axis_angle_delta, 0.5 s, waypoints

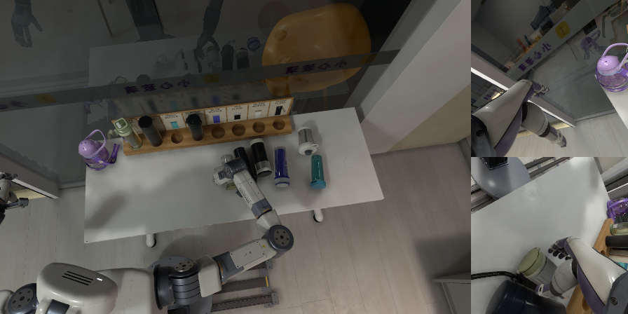R 486 -400 814, 24 -34 -91, -6 93 -37, 76, tips 14 2 125, 21 92 126, 4 92 125, -13 93 122, -27 90 109. L 479 400 1051, 20 10 -97, -95 -24 -22, 96, tips 15 12 123, 21 -106 124, 4 -106 125, -13 -107 122, -28 -104 102. Base. Camera 70 -374 2177, 35 -5 -93, -14 -99 0

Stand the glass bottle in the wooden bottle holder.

right position: 0.8 -1.0 -2.8; rotation: 0.81 -0.58 0.06 0.6; gripper: 7.6; thumb: 0.0 0.0 0.0; index: 0.0 0.0 0.0; middle: 0.0 0.0 0.0; ring: 0.0 0.0 0.0; little: -0.1 0.4 -0.2
left position: 0.0 0.0 0.0
